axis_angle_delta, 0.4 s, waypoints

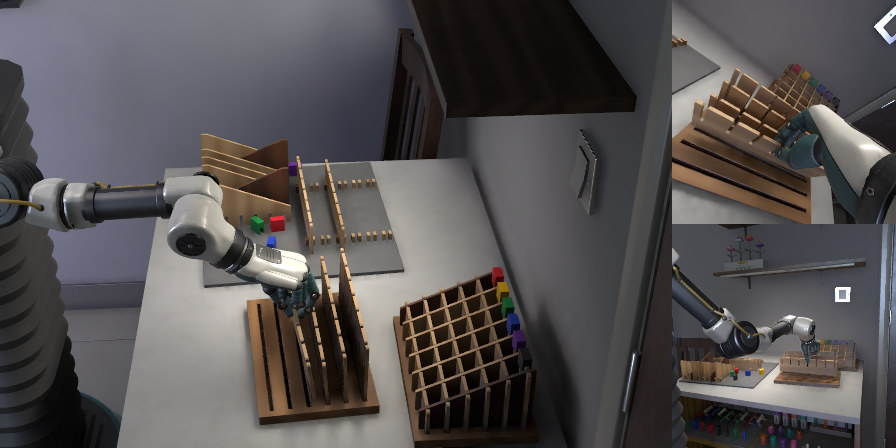R 627 -382 104, 18 5 -98, 98 5 19, 0, tips 14 40 125, 24 53 125, 6 55 125, -10 43 56, -22 42 51. Base. Camera 638 -1688 1067, 4 85 -53, 100 -5 -1

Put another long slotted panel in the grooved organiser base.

position: -0.1 0.0 -0.4; rotation: -0.47 -0.83 -0.31 0.1; thumb: 0.2 1.8 -0.6; index: -0.2 -0.8 -0.3; middle: -0.1 -1.0 -0.5; ring: 0.0 0.0 0.0; little: 0.0 0.0 0.0
base: 0.0 0.0 0.0
